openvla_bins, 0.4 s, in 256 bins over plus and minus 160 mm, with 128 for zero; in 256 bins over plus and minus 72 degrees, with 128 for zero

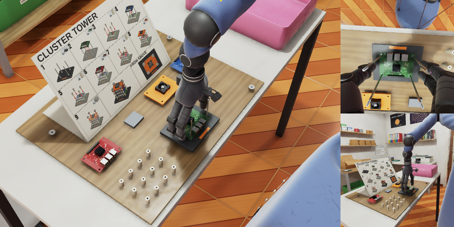R 61 13 1304, 0 62 78, -59 63 -50, 111, tips 0 -67 177, 15 66 178, -15 66 178. Camera 1088, 0 -62 -78

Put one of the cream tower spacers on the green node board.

128 125 125 128 128 128 186 128 128 128 128 128 128 128 128 128
